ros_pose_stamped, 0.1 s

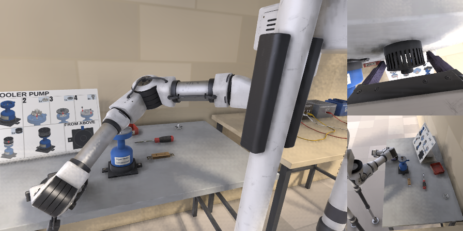R 496 551 38, 86 18 -47, -21 98 -1, 110. Base. Camera -93 407 441, 88 -36 -31, -36 -93 4
pose: {position: {x: 0.4960, y: 0.5512, z: 0.0384}, orientation: {x: -0.090, y: 0.854, z: 0.050, w: 0.511}}
gripper: {position: 0.1098}
base: {forward: 0.0000, left: 0.0000, turn_left: 0.000}

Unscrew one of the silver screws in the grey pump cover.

pose: {position: {x: 0.4859, y: 0.5459, z: 0.0704}, orientation: {x: -0.081, y: 0.858, z: 0.045, w: 0.505}}
gripper: {position: 0.1100}
base: {forward: -0.0001, left: 0.0000, turn_left: 0.000}
